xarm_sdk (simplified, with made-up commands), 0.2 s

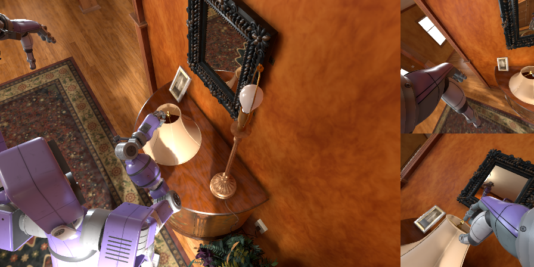R 512 -124 247, 63 -25 -73, 68 -27 68, 35, tips 15 22 124, 23 72 125, 6 72 126, -10 40 66. L 447 194 635, 0 0 -100, -100 0 0, 96, tips 15 12 123, 21 -106 124, 4 -106 125, -13 -107 122. Camera -82 -401 1246, 50 8 -87, 20 -98 3
right.set_servo_cartesian([511.9, -124.4, 246.7, 137.1, 0.0, 68.2])
right.set_gripper_position(306)
right.move_thumb(15.4, 22.1, 124.4)
right.move_index(23.5, 71.6, 125.4)
right.move_middle(6.0, 71.7, 125.6)
right.move_ring(-9.9, 40.2, 65.7)
left.set_servo_cartesian([446.8, 193.5, 634.6, 179.9, 0.0, -90.0])
left.set_gripper_position(850)
left.move_thumb(15.0, 12.0, 123.1)
left.move_index(21.1, -105.7, 124.2)
left.move_middle(4.0, -106.2, 125.3)
left.move_ring(-12.5, -106.9, 121.5)

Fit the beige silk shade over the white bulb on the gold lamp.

right.set_servo_cartesian([513.0, -125.4, 228.1, 137.1, 0.0, 68.2])
right.set_gripper_position(292)
right.move_thumb(15.3, 22.4, 124.4)
right.move_index(23.5, 71.4, 125.4)
right.move_middle(6.0, 71.5, 125.7)
right.move_ring(-10.4, 40.2, 66.0)
left.set_servo_cartesian([447.0, 193.0, 634.6, 179.9, 0.0, -90.0])
